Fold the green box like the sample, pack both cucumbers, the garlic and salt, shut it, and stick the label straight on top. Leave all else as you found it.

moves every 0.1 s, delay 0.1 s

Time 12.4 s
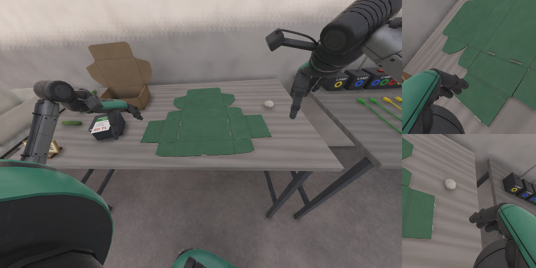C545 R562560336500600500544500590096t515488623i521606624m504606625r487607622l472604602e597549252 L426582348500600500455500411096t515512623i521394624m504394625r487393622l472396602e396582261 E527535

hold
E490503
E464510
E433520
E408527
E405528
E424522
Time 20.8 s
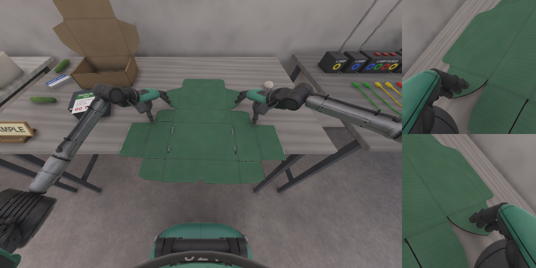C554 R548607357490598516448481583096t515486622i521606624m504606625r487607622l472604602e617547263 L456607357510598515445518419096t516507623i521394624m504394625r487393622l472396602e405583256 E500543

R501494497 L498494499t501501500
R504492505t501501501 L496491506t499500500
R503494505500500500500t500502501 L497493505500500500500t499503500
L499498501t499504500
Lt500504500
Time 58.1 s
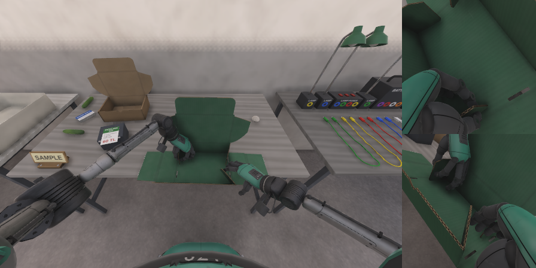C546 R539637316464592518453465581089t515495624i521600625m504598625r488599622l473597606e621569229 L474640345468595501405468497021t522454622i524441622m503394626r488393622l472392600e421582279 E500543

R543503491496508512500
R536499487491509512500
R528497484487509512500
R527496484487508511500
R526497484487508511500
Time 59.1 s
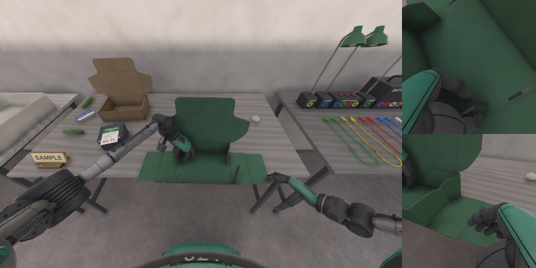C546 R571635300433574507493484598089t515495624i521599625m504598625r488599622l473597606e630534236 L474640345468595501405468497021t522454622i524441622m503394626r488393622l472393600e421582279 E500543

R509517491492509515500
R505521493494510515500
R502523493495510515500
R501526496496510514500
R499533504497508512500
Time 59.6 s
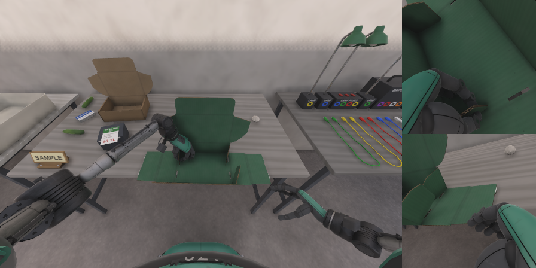C546 R574643295418555513512495599089t515495624i521599625m504598625r488599622l473597606e629548231 L474640345468595501405468497021t522454622i524441622m503394626r488393622l472393600e421582279 E500543

R497537512498505508500
R497526512498503504500
R499511507
hold
hold
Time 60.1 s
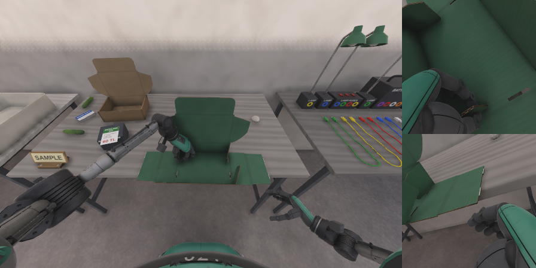C546 R573654298413547517519499598089t515495624i521599625m504598625r488599622l473597606e625561228 L474640345468595501405468497021t522454622i524441622m503394626r488393622l472393600e421582279 E500543

hold
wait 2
R500501504
hold
R499501504
hold
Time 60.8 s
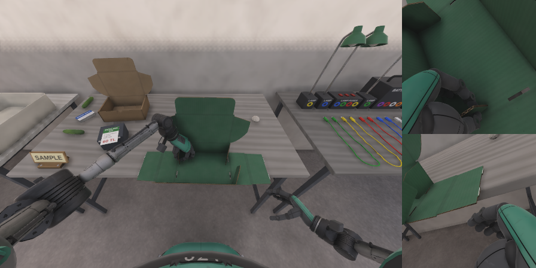C546 R573654298413547517519499598089t515495624i521599625m504598625r488599622l473597606e625561228 L474640345468595501405468497021t522454622i524441622m503394626r488393622l472393600e421582279 E500543

hold
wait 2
Re498504493
Re496507485
R499501502500499500500e493512479
Re492512479
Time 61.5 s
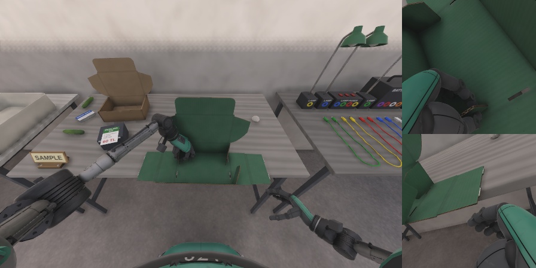C546 R573654298413547517519499598089t515495624i521599625m504598625r488599622l473597606e623564223 L474640345468595501405468497021t522454622i524441622m503394626r488393622l472393600e421582279 E500543

Re490513478
Re489514478
Re487515478
Re486515479
Re484515480
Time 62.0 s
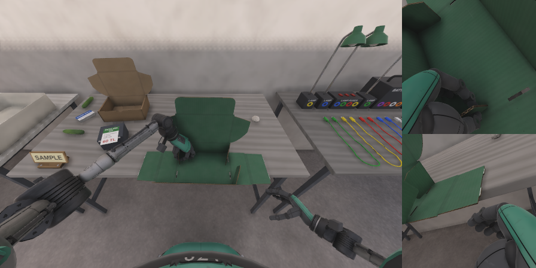C546 R573654298413547517518499598089t515495624i521599625m504598625r488599622l473597606e617571212 L474640345468595501405468497021t522454622i524441622m503394626r488393622l472393600e421581279 E500543

Re482516481
R500500503e480517482
Re478518482
Re476519483
Re474520485
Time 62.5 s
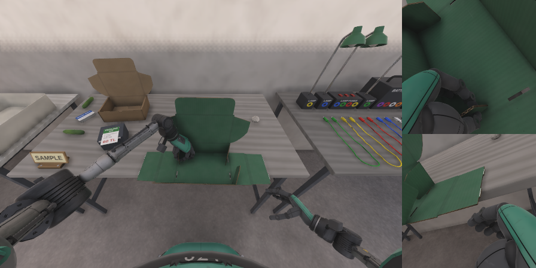C546 R573654298413547517519499598089t515495624i521599625m504598625r488599622l473597606e607580203 L474640345468595501405468497021t522454622i524441622m503394626r488393622l472393600e421582279 E500543

Re471520487
R500501503500500499500e468521489
R501501502e464522492
Re461523495
Re459523499
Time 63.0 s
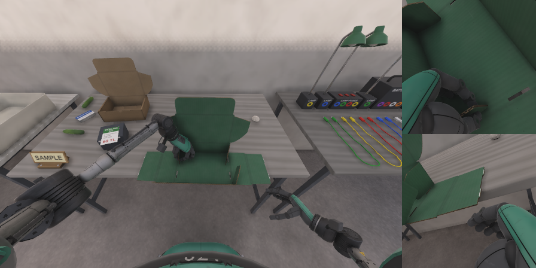C546 R573654298413547517519499598089t515495624i521599625m504598625r488599622l473597606e590591199 L474640345468595501405468497021t522454622i524441622m503394626r488393622l472393600e421582279 E500543

R500501502e467518502
Re482509502
hold
hold
R500500510t500498500i500502500m500502500r500502500l499504498
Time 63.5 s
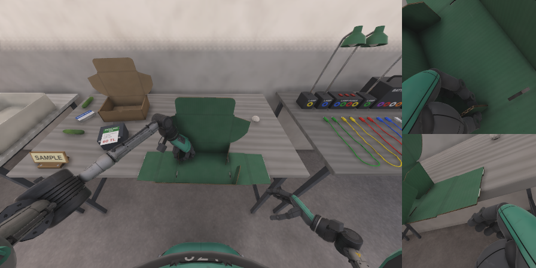C546 R573654298413547517518499598089t515495624i521599625m504598625r488599622l473597606e582595199 L474640345468595501405468497021t522454622i524441622m503394626r488393622l472393600e421582279 E500543

R500500517t500493499i500506499m500508500r500507500l499507496
R500500521i500506499
R500497520i500504499r500505500
R500482514501499498500
R500466507503497496500t500499500
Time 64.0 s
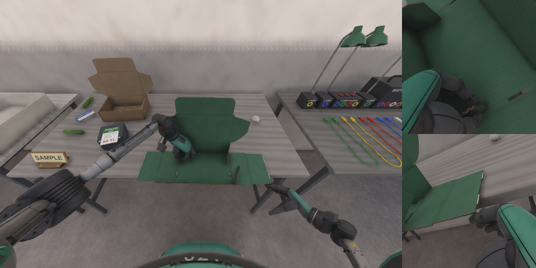C546 R573653305413547516518499598096t515489623i521605624m504606625r487607622l472600604e584596204 L474640345468595501405468497021t522454622i524441622m503394626r488393622l472393600e421582279 E500543

R497458502504495493500i500501500e510488485
R492457502505493492500
R486459503506492492500
R481461504507491492500
R475464505508491492500
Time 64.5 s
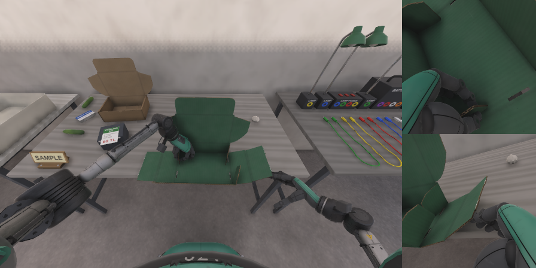C546 R570633306418556512507489599096t515488623i521606624m504606625r487607622l472601604e590590197 L474640345468595501405468497021t522454622i524441622m503394626r488393622l472393600e421582279 E500543

R470467506509491492500
R466472506509491492500e501499500
R463477506509491492500
R460484506509491493500
R459490506510492493500
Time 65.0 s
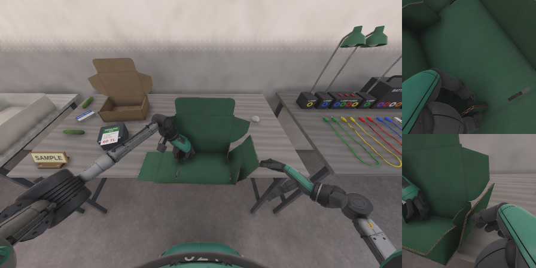C546 R554618308426566510489474596096t515488623i520605624m504606625r487607622l472601604e592589198 L474640345468595501405468497021t522454622i524441622m503394626r488393622l472393600e421582279 E500543

R462497507512495493500i501501500
R468501507514497492500
R474506506515500492500i501502499
R479509505516502491500
R481513505517503491500
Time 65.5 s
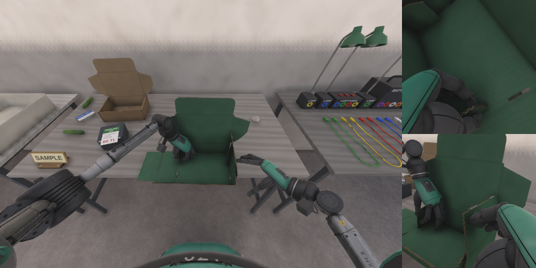C546 R538618310435573522479455587096t515488623i521606624m504606625r487607622l472601604e585592196 L474640345468595501405468497021t522454622i524441622m503394626r488393622l472393600e421582279 E500543

R481515507518504491500
R480519511517505491500i502501500
R481522514515505491500
R487516512510503494500i501500500
Ri500498500
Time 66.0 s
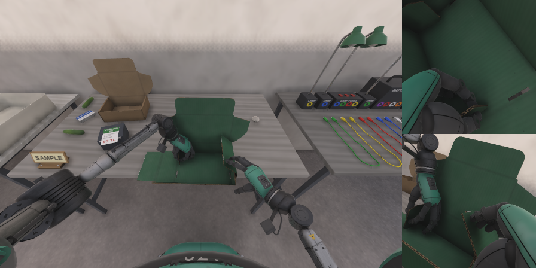C546 R530626315449571548477435572096t515488623i522608623m504606625r487607622l472601604e573596194 L474640345468595501405468497021t522454622i524441622m503394626r488393622l472393600e421582279 E500543

R499503504
hold
Ri500496502
R499502503499499499500t500505501i499486503m500494500r500494500l500494503
R498503505499498497500t500511502i499481503m500489500r500489500l500489505
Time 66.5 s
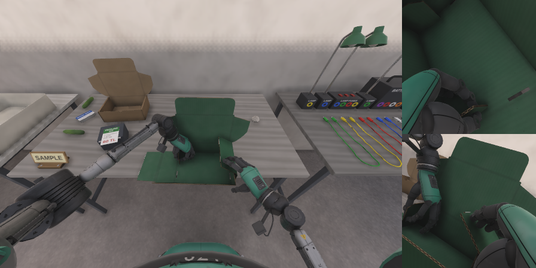C546 R529626315449571550476433571096t515489623i522605624m504605625r487605622l472599605e573596195 L474640345468595501405468497021t522454622i524441622m503394626r488393622l472393600e421582279 E500543

R498504507499497496500t500512501m500488500r500489500l500489504
R498506507498496496500t500513500i500486501m500488500r500489500l500489502
R498505506498496497500t500498500i500487500m500488500r500489500l500494500
R497505506499497496500i500488500m500488500r500489500l500495500
R497505506499497496500t500502500i500501500m500501500r500496500l500502500
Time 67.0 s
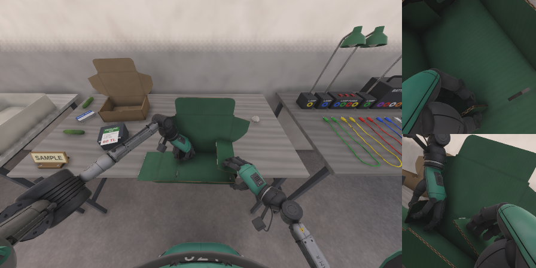C546 R528627317451574547469435570077t515497625i521588625m504589626r488586622l472584609e576597199 L474640345468595501405468497021t522454622i524441622m503394626r488393622l472393600e421582279 E500543

R497506506499496496500t500513500i500500501m500500499l500504500
R497506507498496496500m500501500
R496506508498496496500i500498500
R497505509499497496500i500496500m500498500r500499500l500499500
R497505508499497496500t500505500i500495500m500497500r500498500l500498500
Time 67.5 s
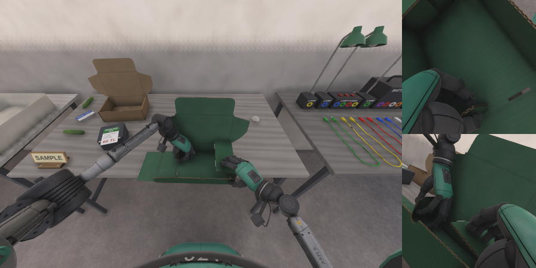C546 R527629319453577543461438568066t515507625i521587626m504589625r488586622l472587609e578598203 L474640345468595501405468497021t522454622i524441622m504394626r488393622l472393600e421582279 E500543

R497504507499497497500t500505500m500496500r500497500l500497500
R498503505t500505500i499497500m500496500r500497500l500497500
Rt500506500i499497500m500496500r500497500l500497500
Rt500506500i500497500m500496500r500499500l500497500
Rt500506500m500496500
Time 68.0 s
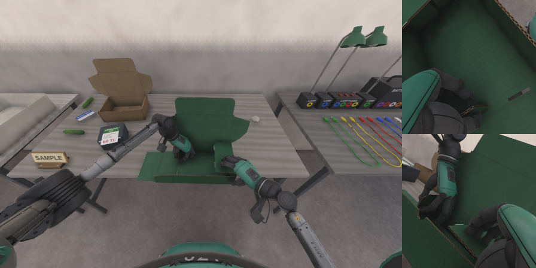C546 R526629320454578542457439567059t516510625i521582626m504586625r487583622l472582609e579599205 L474640345468595501405468497021t522454622i524441622m504394626r488393622l472393600e421582279 E500543

Rt500506500i500497500m500495500r500499500l500498500
Rt499506500
Ri500496499l500498500
Rm500495499
Rt500506499m500494499r500499500l500498500
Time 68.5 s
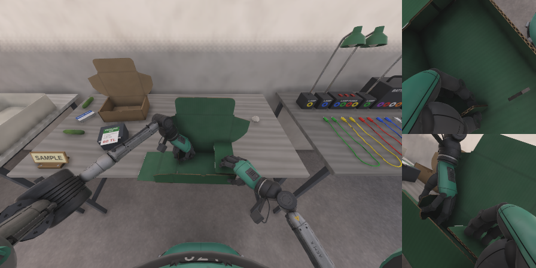C546 R526629320454578542457439567054t515513625i521579625m504585625r487582622l472580609e579599205 L474640345468595501405468497021t522454622i524441622m504394626r488393622l472393600e421582279 E500543

R499502503499499499500t500504500m500496500l500499500
R499503504497494495500t500501500i500500501m500500501r500500499l500501500
R499504505496490491500t500498500i500502500m500502500r500501500l500502500
R501504506495488489500t500497500i500503500m500503500r500503500l500503500
R504503507495488489500t499496500i500503500m500503500r500503501l500503500
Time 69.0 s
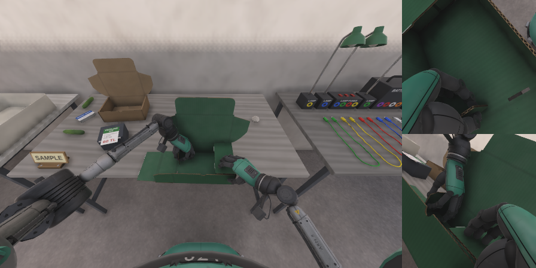C546 R526630320457584534444446563056t517513625i521580625m504586625r487583622l472581609e583599210 L474640345468595501405468497021t522454622i524441622m504394626r488393622l472393600e421582279 E500543

R505503507496488488500t498496500i500504500m500503500r500503500l500503500
R506502507497487488500t497492500i500510500m500507500r500507500l500509500
R506502507498487488500t497490499i500512499m500509500r500509500l501509499
R506501508499487488500t496490499i500511499m500508500r500506500
R506501508500486488500t494492499i500507500l500503499 Lm501500499
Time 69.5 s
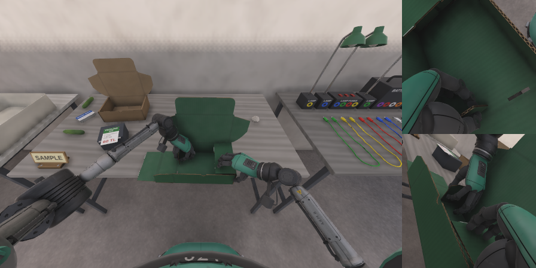C546 R529630322469592523423462551080t518501624i521594625m504597625r487593622l473590609e591598223 L474640345468595501405468497021t522454622i524441622m503394626r488393622l472393600e421582279 E500543

R505501509500486488500t494496499r500499500 Lm501500498l499502501
R504501509501486488500t500502500i499500500 Lm502499498l500502502
R503500509502486488500t502504500i499498500m500498500 Ll500502502
R502500510502486488500t502504501i499496501m500497501 Lm500500501l500503502
R501500510503486488500i500495501 Lm499500502
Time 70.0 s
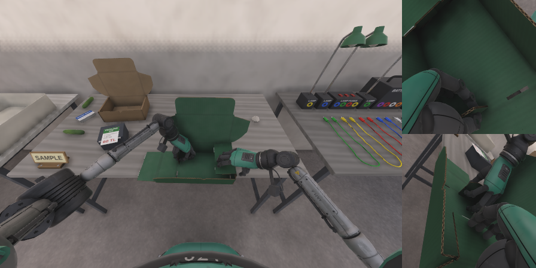C546 R531630325483597520407478528082t515501624i521598625m504598625r487592622l472593608e596595236 L474640345467594501406467498022t522455622i524442621m505393624r488393622l472395602e421581280 E500543

R501500510504486488500i500494501m500496501
R501500509504486489500i500494500
R501500509505485489500i499493501m500497500 Lm498500501
R500500508505487491500 Lm497499501
R500501506503492494500i499492501 Lm496499501
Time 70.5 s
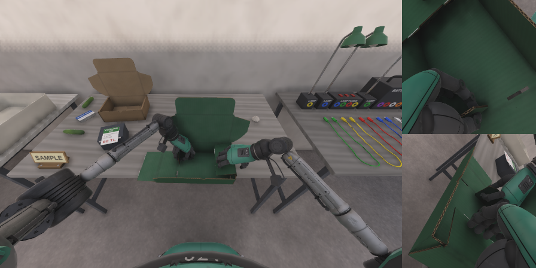C546 R532628328495596526400494502078t515502625i521595625m504594626r487592622l472593608e598593246 L474640345468595501405468498022t521455622i524442622m505394625r488393622l472397603e421581279 E500543

Rm500499500 Lm496498501
Ri500492501m500498500 Lm495498501
Ri500492501
hold
Ri501491500
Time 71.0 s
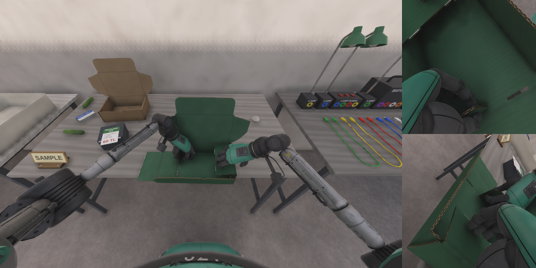C546 R532628329496596527400496499076t515502625i520593626m504592626r487592622l472593608e598592247 L474640345468595501405468498021t521455622i524442622m504394626r488393622l472397603e421581280 E500543

R500503502t500501500i501494500m500497500r500498500l500497501
R498507499501499498500t500507500i501492500m500492500r500493500l500492502
R496510496503499496500t500510500i500488500m500488500r500489500l500489501
R495512496502499496500t500510500i501487501m500488500r500489500l500487500
R496513498500499496500t500509500i502487501m500488500r500488500l500489500
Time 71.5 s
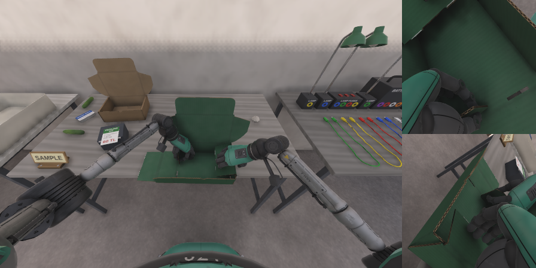C546 R531630328499595530400499498058t515511625i519586625m504582626r487582622l472581609e598593246 L474640345468595501405468498021t521455622i524442622m504394626r488393622l472397603e421581280 E500543

R497514500t500509499i502488500m500487499r500488500l500489500
R498517500499500497500t500509500i503489500m500487500r500487500l500488500
R499519501t500498500i503489500m500486499r500487500l500488500
R500521502498500496500i503488500m500486499r500489500l500495500
R503524503497500495500t501500500i503488500m500486499l500495500
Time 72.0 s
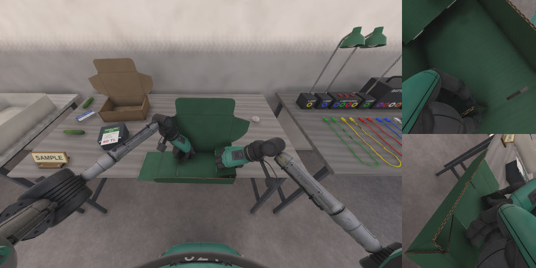C546 R528630328498595532400499498050t515507625i519575625m503569626r487561622l472564609e597593247 L474640346468595501405468498022t521454622i523442622m504394626r488393622l472397603e422581280 E500543

R506527503497500494500t501502500i503488500m501487499
R509529503t500502500i502488500m501493499
R512532504t500502500i502487500m501492499
R502503505499500500500i502486500m501492499 L502503505499500500500
hold
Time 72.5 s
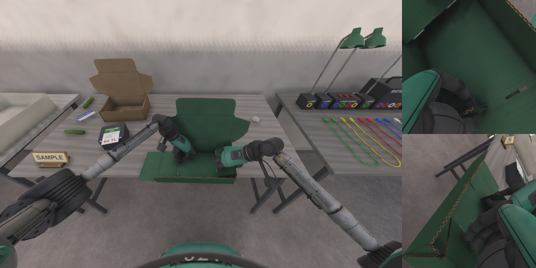C546 R528629328496595532400497497047t516503624i520569627m504562626r487559622l472561609e597593247 L474640345470595500405470499022t521454622i524441622m501392626r488393622l472397603e422581280 E500543

Rt500507500i502495498m500497498r500501500l501501500 Lm503502499
Rt499510500m500502499 Lm504502499
hold
Rt499510500i500495498l500501500
R500503500t500519499i500490497m500498499
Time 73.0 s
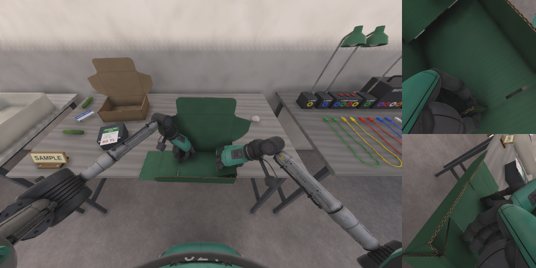C546 R528630328498595532400499497046t516505624i521571626m504562625r487560622l473562609e596593246 L474640345469595501405469498021t520454622i524441622m504394625r488393622l472397603e421581279 E500543

R507493500499501500500t499516500i500495499m500503500r500506500l499506501 L500505500
R515482500497502501500t499508500i500505500m500514501r500517500l499516501 L499507500
R519477500493506502500t499500500i500514500m500520501r500521500l499518501 L499509499
R519479501489510502500t499494500i500516500m500516501r500515500l500518499 L499511499
R518484501487513504500i500512500m500511500r500511499l501511499 L499513499
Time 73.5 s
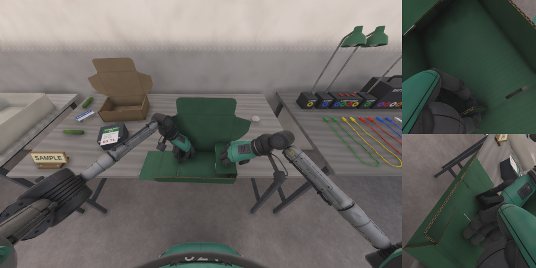C546 R536621328498598522400496507058t515510625i521584625m504581626r487581622l472584610e600591247 L474640346469595501405469498021t520454622i524442622m504394625r488393622l472397603e421581279 E500543

R517487500488515507500i500504500l501506499 L499514499
R515492497490516509500t500499500 L498514499
R514495495492516510500i500499500l500502499
R512497493493515511500
R511498492495515511500l499503499
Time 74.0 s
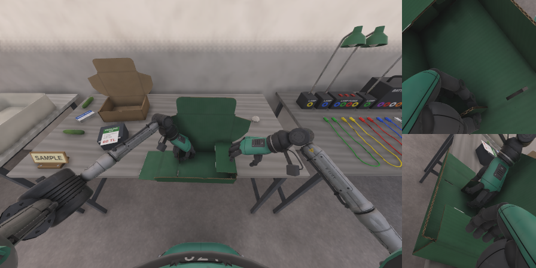C546 R542617325487599510407484532062t515508625i521586626m504585626r487586621l473586610e602590240 L474640346470595501405470498021t520455622i524442621m504394625r488393622l472397603e422581279 E500543

R510500491496515512500
R510500490496516512500
R510501490496516512500l500503499
R510500490496515512500
R510501490497515512500
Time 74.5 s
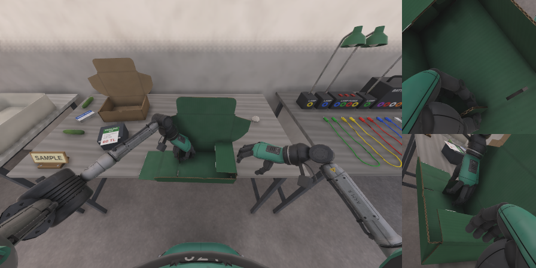C546 R547617319467594509426468560062t515508625i521586626m504585626r487586621l473587610e601591224 L474640346470595501405470498021t520455622i524442621m504394625r488393622l472397603e422581279 E500543

R510501490496516512500l499503499
R510501490496516512500
R510500490496515512500
R510501490496515512500
R510501490496515512500
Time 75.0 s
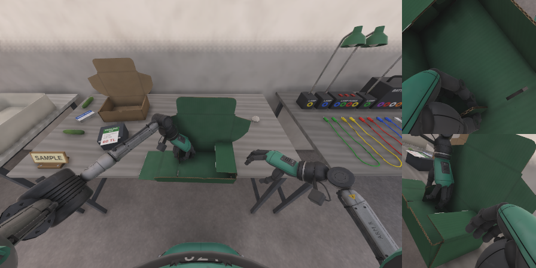C546 R552616313452587515451460577062t515508625i521586626m504585626r487586621l473587610e594592207 L474640346470595501405470498021t520455622i524442621m504394625r488393622l472397603e422581279 E500543

R510501490497516512500
R509501490497516512500
R509501489496515512500
R509501490496514511500e474498476
R506501494497510508500e481498485
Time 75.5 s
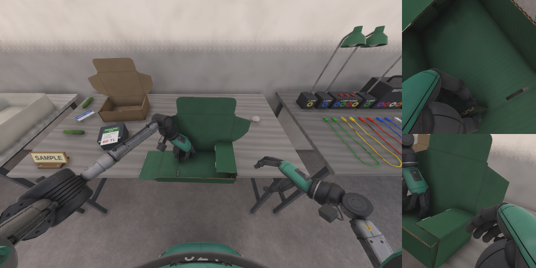C546 R557616307440576525482458589062t515508625i521586626m504585626r487586621l473587610e583591192 L474640346470595501405470498021t520455622i524442621m504394625r488393622l472397603e422582279 E500543

hold
R500501502
hold
Lm500499500
hold
R499499503501500500500 Lm499498500
R497495504502500502500
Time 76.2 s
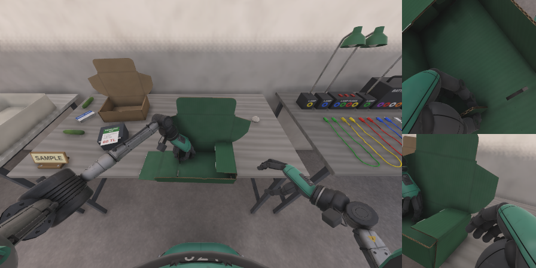C546 R557616306439575526487458590062t515508625i521586626m504585626r487586621l473587610e580591191 L474640346470595501405470498021t520455622i524442621m504394625r488393622l472397603e422582279 E500543

R495491506504499503500e501501501 Lm499497501
R493488508506499505500e503500502
R492485509508499506500e503500502
R491481510510500507500e502500502 Lm500499499
R491477511511501508500e502501502 Lm500498498
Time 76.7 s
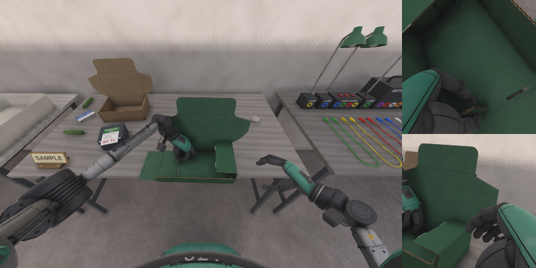C546 R554610309433567533490448585062t515508625i521586626m504585626r487586621l473587610e581592192 L474640346470595501405470498021t520455622i524442621m504395626r488393622l472397603e422582279 E500543

R491475512512501510500e502501503 Lm500497497
R493473513513502511500e502502503
R496473513513504511500e502501503 Lm500500501
R498473513512506512500e502502503
R501474514511507513500e502501503
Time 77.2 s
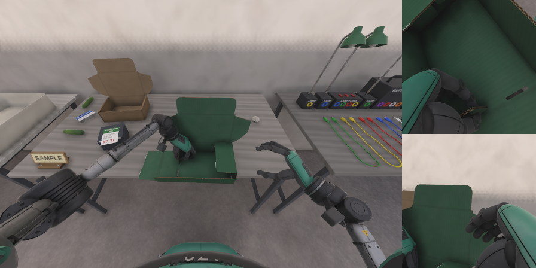C546 R551596315426546549504430571062t515508625i521586626m504585626r487586621l473586610e583592193 L474640346470595501405470498023t520455622i524443621m504392624r488393622l472397603e422582279 E500543

R505476516510509513500e502502504 Lm500502501
R508479516507511514500e502501504 Lm500503502
R510485517504512514500e502502504 Lm500504502
R511490517501512513500e502502504 Lm500505502
R511497517498511513500e502502505
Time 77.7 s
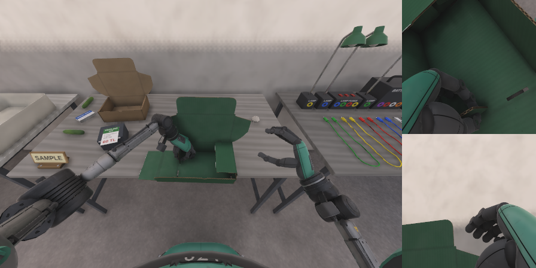C546 R554584323428521566532426559062t515508625i521586626m504585626r487586621l473586610e584592195 L475640346470596501404471498022t520455622i524443621m504393625r488393622l472397603e421582279 E500543

R510503517495511512500e502501505 Lm499505502
R507510517491510511500e502501505
R503517515488508510500e502501504
R499523513486505510500e503501504
R493526510484501509500e503501504
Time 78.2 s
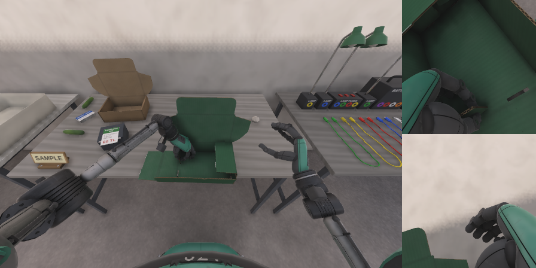C546 R558588330436518575555442560062t515508625i521586626m504585626r487586621l473586610e586593198 L475640346471596501404471498022t520455622i524442621m504394626r488393622l472397603e421582279 E500543

R487528507483498508500e503501504
R481528504483495506500e503501504
R477528500483493505500e503501504
R477528496484491504500e502500503
R482529493484490501500e499500501
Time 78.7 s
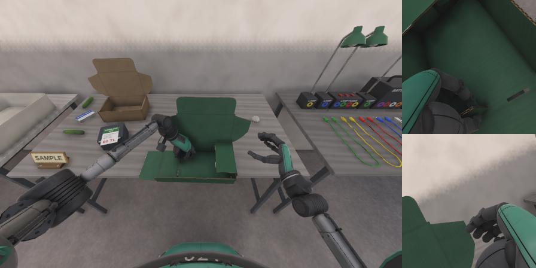C546 R548604330427531562554471579062t515508625i521586626m504585626r487586621l473586610e587593200 L475640346471596501404471498022t520455622i524442621m504394626r488393622l472397603e421582279 E500543

R491531490484488497500e497501498
R502531487485488493500e494501496
R512528483488487491500e491501493
R517523481492487491500e489500492
R517518479495487492500e490500492
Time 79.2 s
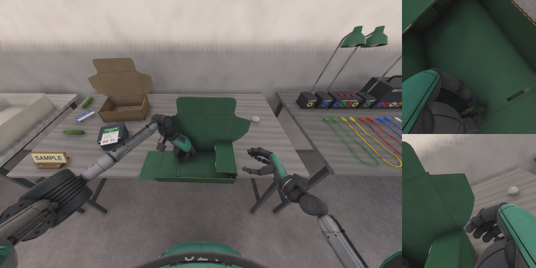C546 R548617322421548539536485592062t515508625i521586626m504585626r487586621l473586610e584594197 L475640346471596501404471498022t520455622i524442621m504394626r488393622l472397603e421582279 E500543

R515512479497488494500e491500492
R514508479499489495500e492500493
R512505481500489496500e493500494
R509502484501491498500e494500496
R507500487502493499500e495499497
